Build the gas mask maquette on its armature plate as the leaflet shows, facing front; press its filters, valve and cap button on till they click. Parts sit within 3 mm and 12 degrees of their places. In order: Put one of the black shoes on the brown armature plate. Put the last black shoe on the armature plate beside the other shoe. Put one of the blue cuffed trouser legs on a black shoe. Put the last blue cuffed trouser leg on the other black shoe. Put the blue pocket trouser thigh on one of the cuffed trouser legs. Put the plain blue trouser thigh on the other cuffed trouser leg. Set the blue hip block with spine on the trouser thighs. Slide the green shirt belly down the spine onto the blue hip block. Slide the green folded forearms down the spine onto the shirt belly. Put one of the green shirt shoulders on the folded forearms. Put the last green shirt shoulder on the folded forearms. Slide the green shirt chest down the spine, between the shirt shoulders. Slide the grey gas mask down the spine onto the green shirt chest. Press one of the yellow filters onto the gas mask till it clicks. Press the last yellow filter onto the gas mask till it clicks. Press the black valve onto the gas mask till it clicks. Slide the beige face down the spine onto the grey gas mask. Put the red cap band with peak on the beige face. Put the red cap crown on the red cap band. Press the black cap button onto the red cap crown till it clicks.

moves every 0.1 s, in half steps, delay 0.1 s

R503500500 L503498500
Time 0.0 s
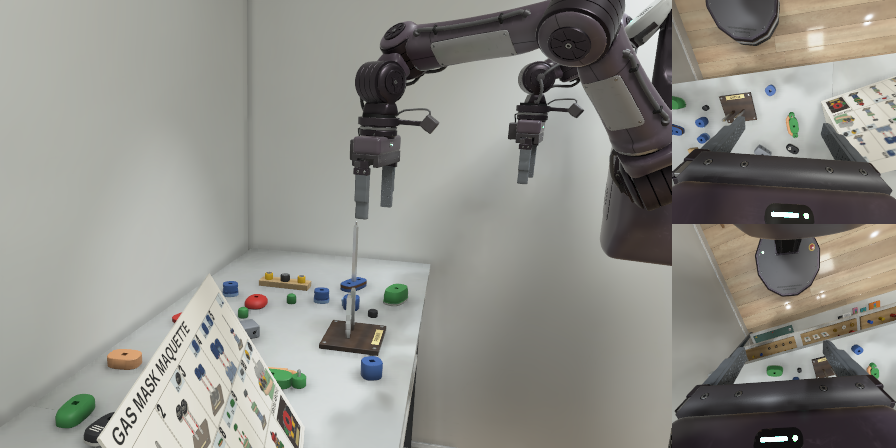C513 R608543559500600500459500409110e670460609 L520550490500600500458500409110e583474447

hold
L503496497
L502496490501502501500
R504498502 L502494482503502503500
L502492476504502504500
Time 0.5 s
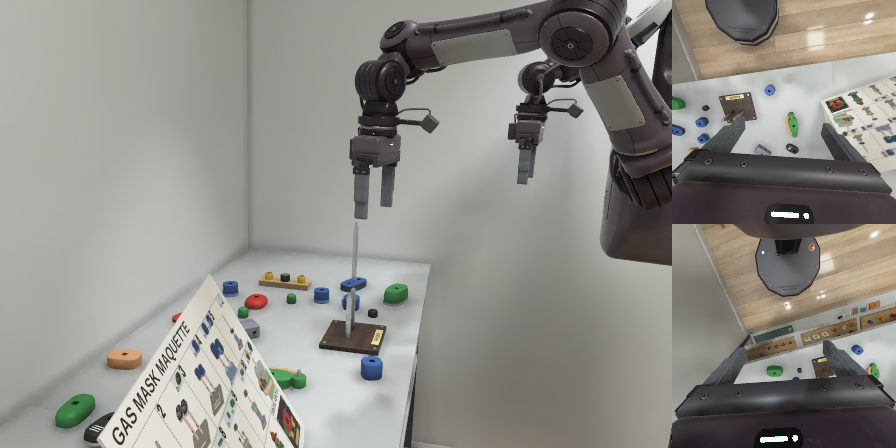C513 R608544559500600500459500409110e670460609 L519550488500600501458501409110e583474447

L503490470506504503500
L503490465506506503500
L504492461507506505500
L507496458510508505500
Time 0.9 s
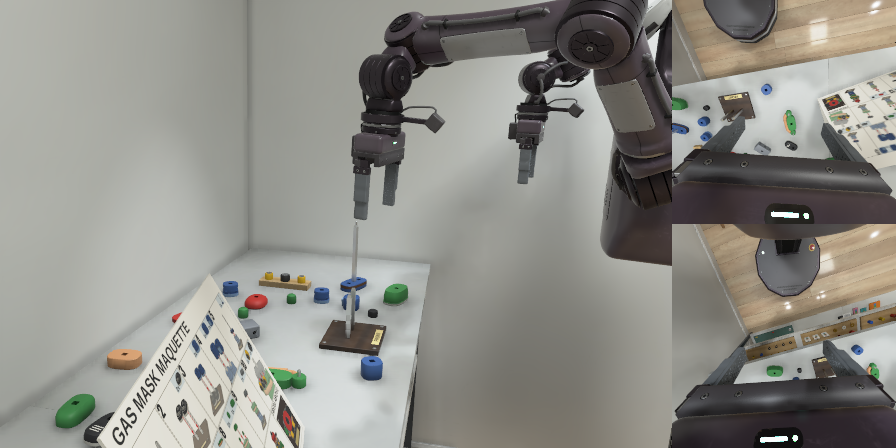C513 R608543559500600500459500409110e670460609 L519548481497600505455503411110e586475440

L509498456510510505500
L512500457511512506500e526516454
L514504460514514506500
L517510465515518505500
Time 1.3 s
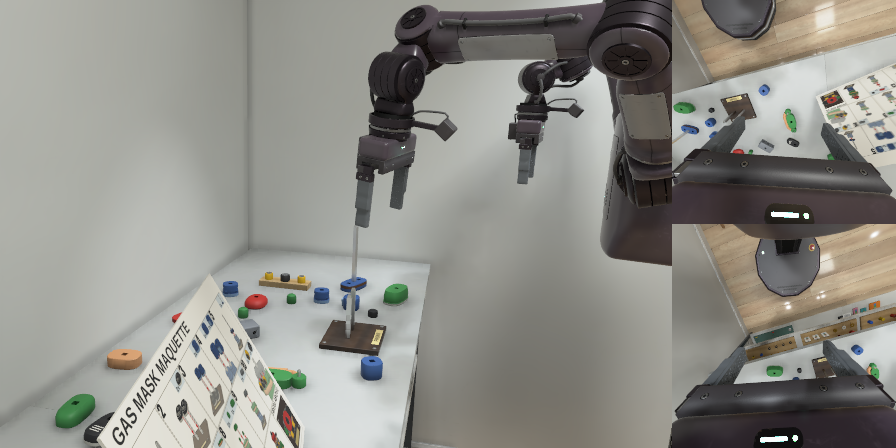C513 R608543559500600500459500409110e670460609 L521548471494599514447509416110e592479428

L518518472517520506500
L520522484518522508500
L523526495519526509500
L524530508521530511500e519560455
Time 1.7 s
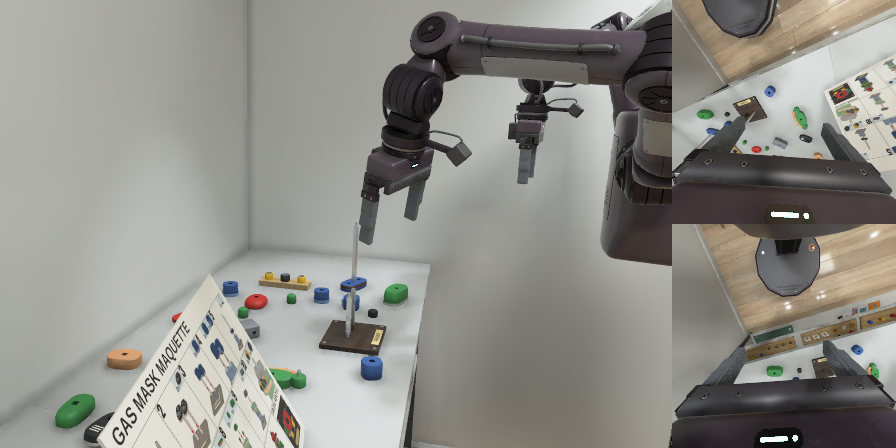C513 R608543559500600500459500409110e670461609 L524552466492595529434517427110e598489416

L523530522521534514500
L523530536521536516500
L521530546520538519500
L518528554520542522500
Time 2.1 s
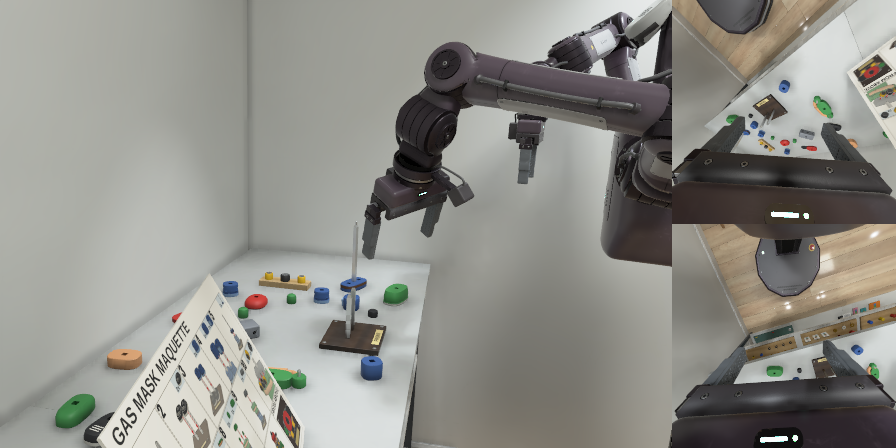C513 R608543559500600500459500409110e670461609 L529560472492588546415518450110e601504406

L511524558516542526500e489564491
L505522558512540530500e486558497
L501522557506540533500e480552502
L496520555503540535500e477546508
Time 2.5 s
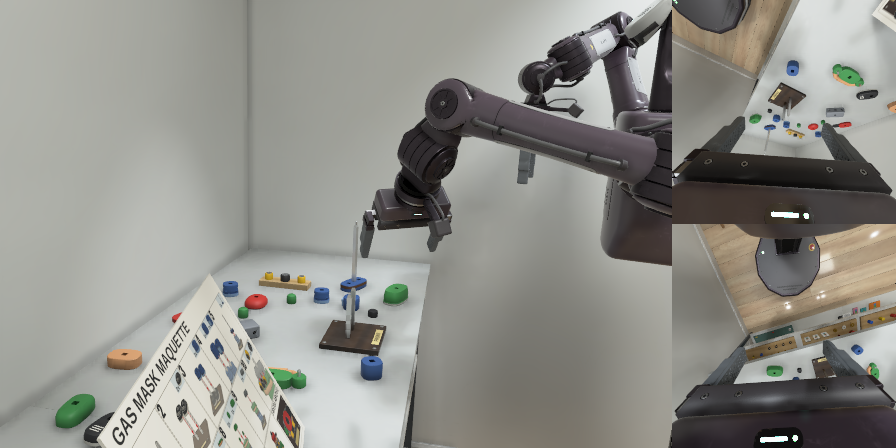C513 R608544559500600500459500409110e670460609 L530565484491581558402503481110e599519404

L491518552500538538500e478540509
Re496498498 L489516553497538541500e474532513
L489512556494538541500e474526516
L488508563493542545500e467522520
